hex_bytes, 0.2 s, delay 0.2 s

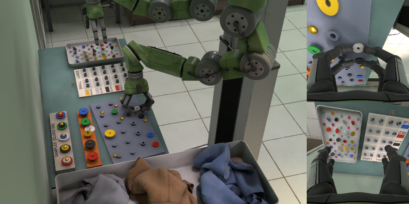R -248 1010 1659, 0 100 0, 38 0 -92, 126, tips 18 -74 147, 18 74 147, -18 74 147, -18 -74 147. L -56 1163 1311, 6 97 -23, 96 0 26, 21, tips 18 19 131, 18 -18 131, -18 -16 131, -18 16 131. Base. Camera 1174, 0 65 76, 100 0 0

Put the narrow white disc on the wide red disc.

8008008008008008000008008008008008008008008008008008008007EE8047AD800800800F698007EC80480080F8008008008008007E9804800800800
